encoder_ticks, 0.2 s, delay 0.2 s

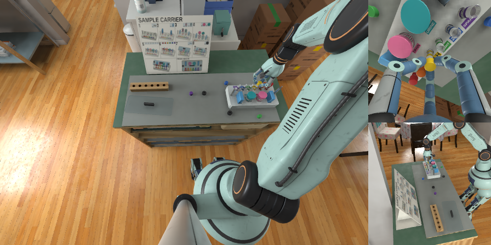R joints 26 31 93 4 49 -35, 467 -238 933, 0 -1 -100, 99 10 0, 18, tips 0 -16 146, 15 9 146, -14 9 146. Torso joints 270. Base. Camera 29 207 1493, 36 -2 -93, -4 -100 0
2347,2404,3101,2096,2605,1654,18,0,-16,146,15,9,146,-14,9,146,270,0,0,2048

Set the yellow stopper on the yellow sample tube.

2346,2413,3104,2096,2592,1653,3,0,-10,144,8,5,143,-6,4,142,270,0,0,2048
